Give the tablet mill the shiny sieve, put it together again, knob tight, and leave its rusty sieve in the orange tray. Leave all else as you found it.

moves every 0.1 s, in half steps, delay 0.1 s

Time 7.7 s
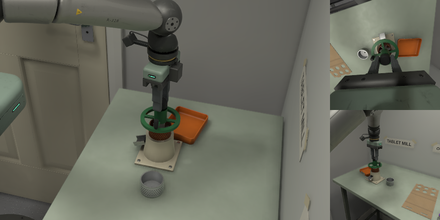C538 R503660460500600500539500592031e423579425

hold
hold
R499500502500528500500
R499500502500574500500e497484521
R501500503500602500500
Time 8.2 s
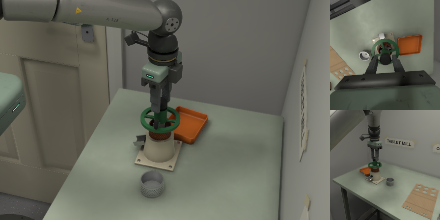C538 R503660460500600500554500584041e423578426

R500500500500608500500
R500498500500610500500
R500500500500610500500
R502500501500610500500e500480532
R500500500500610500500
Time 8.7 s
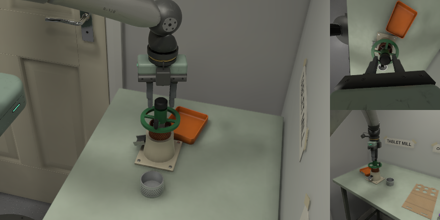C538 R503660460500600500600500496041e422571436

R500500500500610500500
R500500500500610500500
R500500500500608500500
R500500500500608500500e500490528
R500500500500610500500
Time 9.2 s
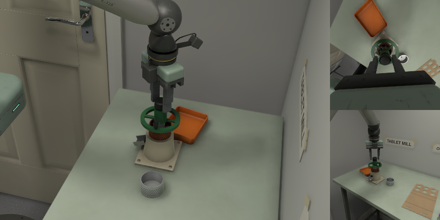C538 R503660460501600500547500412041e421566445

R498500499502610501500
R500500500502610501500
R500500500500610500500
R500500500500610500500
R500500500500608500500
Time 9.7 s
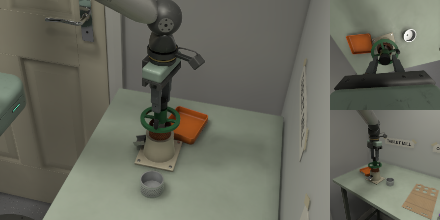C538 R503660460500600500446500416041e421563453

R500500500500608500500e502496520
R500500500500610500500
R500500500500610500500
R501500503500610500500
R500500500500610500500
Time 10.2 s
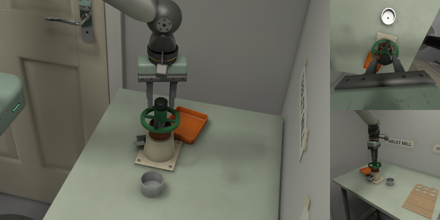C538 R503660461500600500400500503041e422562460

R501500498500610500500
R500500500500580500500
R500500500500534500500
R500498500500508500500
R500500500
